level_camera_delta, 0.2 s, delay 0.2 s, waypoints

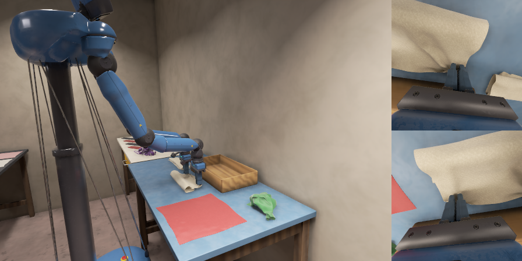R -3 516 1210, 1 100 1, -41 0 91, 7. L -85 517 1396, 2 100 0, -41 0 91, 8. Base. Camera 541, -1 17 99, 100 4 0

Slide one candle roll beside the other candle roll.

R502501496500500500508 L498500504500500500507 B500500500
